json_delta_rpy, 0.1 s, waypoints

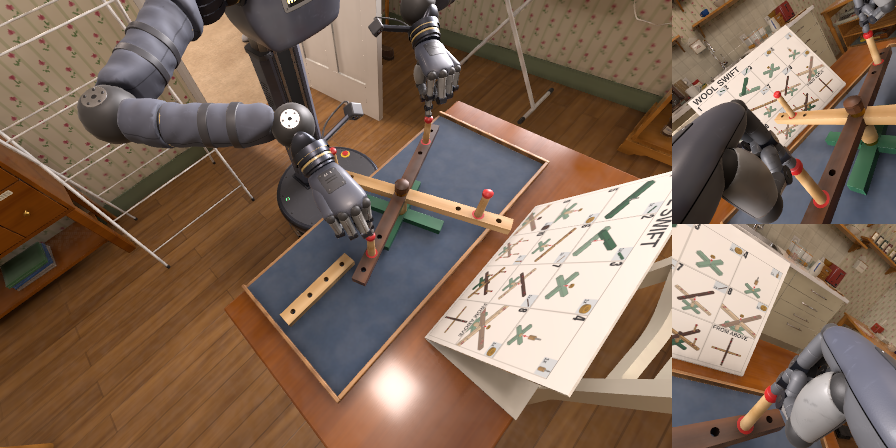R 630 -301 192, 40 1 -92, 89 -24 39, 0, tips 21 44 80, 17 46 124, 6 43 75, -10 40 66, -22 38 60. L 511 10 192, 30 -27 -92, -83 40 -39, 0, tips 21 -44 80, 17 -49 125, 6 -44 75, -10 -40 67, -22 -39 60. Base. Camera 835 -472 659, -47 26 -85, 66 73 -14

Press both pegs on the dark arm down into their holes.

{"right": {"position": {"x": -1.1, "y": -0.8, "z": -11.3}, "rotation": {"roll": -0.3, "pitch": 1.0, "yaw": 0.2}, "thumb": {"thumb_x": 0.8, "thumb_y": 0.8, "thumb_z": -0.1}, "index": {"index_x": -0.2, "index_y": -2.0, "index_z": -0.8}, "middle": {"middle_x": 0.2, "middle_y": 0.3, "middle_z": 0.1}, "ring": {"ring_x": -0.1, "ring_y": -0.2, "ring_z": 0.7}, "little": {"little_x": 0.0, "little_y": 0.0, "little_z": -0.1}}, "left": {"position": {"x": 1.7, "y": -0.7, "z": -9.6}, "rotation": {"roll": 0.7, "pitch": 0.4, "yaw": 0.0}, "thumb": {"thumb_x": 0.7, "thumb_y": -0.9, "thumb_z": 0.2}, "index": {"index_x": -0.4, "index_y": -0.7, "index_z": 0.0}, "middle": {"middle_x": 0.0, "middle_y": 0.6, "middle_z": 0.2}, "ring": {"ring_x": 0.0, "ring_y": 0.0, "ring_z": -0.1}, "little": {"little_x": 0.0, "little_y": -0.1, "little_z": 0.0}}, "base": {"forward": -0.2, "left": 0.0, "turn_left": 0.0}}
